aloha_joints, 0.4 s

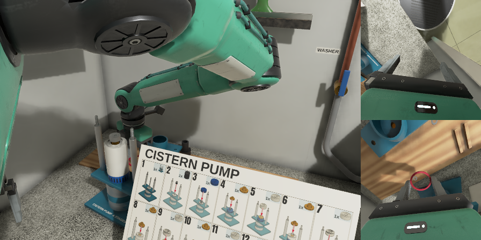R joints 51 49 -82 83 66 -66 -78, 571 -355 861, 1 -1 -100, -90 -44 -1, 56. L joints 13 10 -54 116 18 -115 61, 347 3 942, 0 0 -100, 0 100 0, 110. Torso joints 836. Base. Camera -203 -198 1402, 83 -32 -46, -36 -93 0
[0.233, 0.170, -0.951, 2.027, 0.318, -2.007, 1.069, 1.00, 0.897, 0.862, -1.424, 1.457, 1.150, -1.156, -1.368, 0.51, 0.836, 0.000, 0.000, 0.000]

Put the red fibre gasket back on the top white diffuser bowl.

[0.234, 0.170, -0.950, 2.028, 0.318, -2.009, 1.069, 1.00, 0.968, 0.970, -1.387, 1.714, 1.178, -1.301, -1.302, 0.49, 0.835, 0.000, 0.000, 0.000]
